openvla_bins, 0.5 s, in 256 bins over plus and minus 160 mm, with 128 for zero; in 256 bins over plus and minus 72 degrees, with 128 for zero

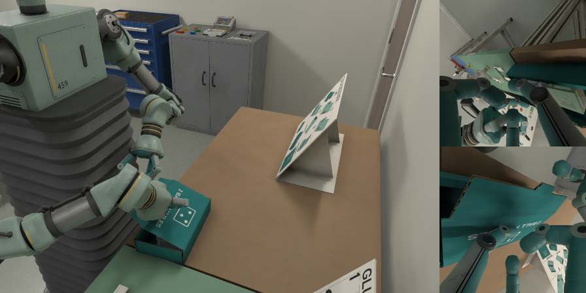R -143 161 861, 16 34 93, 46 -86 23, 10, tips 0 0 147, 17 9 108, -17 10 109. L -223 115 924, -12 95 -28, 26 30 92, 9, tips 0 0 147, 16 -9 108, -16 -9 108. Base. Camera 688, 1 -85 -53

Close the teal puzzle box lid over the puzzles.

128 128 128 128 128 128 19 128 128 128 128 128 128 128 128 128 149 132 102 136 125 130 17 128 128 128 128 128 128 128 128 128 128 128 128
